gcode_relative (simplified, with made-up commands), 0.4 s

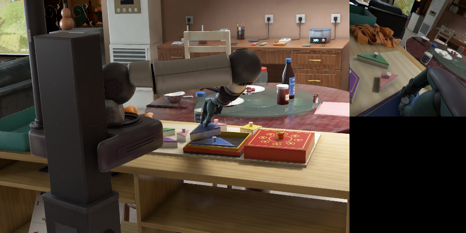R 612 79 102, -6 35 -94, 68 70 22, 5, tips 16 33 124, 25 53 126, 7 54 125, -10 43 56, -22 42 51. Base. Camera -996 -1000 639, 77 58 -26, 59 -80 -5

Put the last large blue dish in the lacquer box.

G91 G1 X0.2 Y3.3 Z-5.4 A2.6 B4.5 C1.2 S0.0
